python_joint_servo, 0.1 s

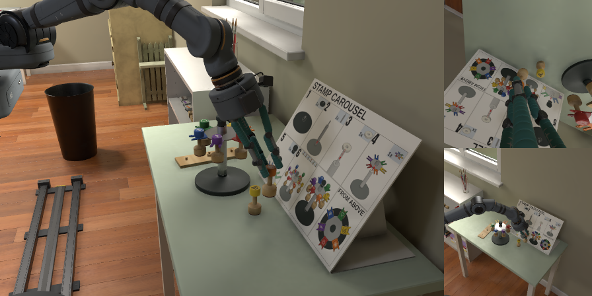R joints -1 40 61 61 1 40 54, 707 -352 148, 39 -16 -91, -85 33 -42, 26. Torso joints 821. Camera 406 -1123 570, 23 88 -42, 97 -25 -1
arm.servo_j([-0.018, 0.700, 1.059, 1.066, 0.024, 0.707, 0.936])
arm.gripper.move(0.026)
torso.move(0.821)

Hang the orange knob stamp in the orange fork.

arm.servo_j([-0.037, 0.649, 1.033, 1.063, 0.040, 0.746, 0.879])
arm.gripper.move(0.020)
